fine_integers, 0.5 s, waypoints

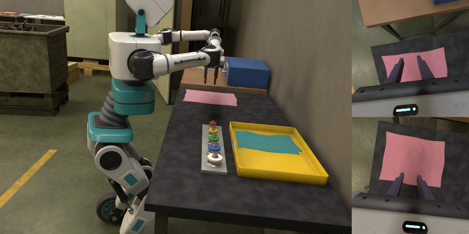R 518 189 126, 15 36 -92, 93 -37 0, 44. L 596 377 126, 8 19 -98, 93 -37 0, 44. Base. Camera -166 -1420 567, 27 89 -36, 96 -27 7
51801,18867,12648,-23870,-16115,-4878,4361,59554,37691,12595,-25017,-16885,-2553,4428,0,0,0

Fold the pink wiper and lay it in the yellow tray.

51959,18438,10804,-23851,-16099,-4884,4361,59680,37315,10740,-24990,-16870,-2552,4428,3,-4,-23
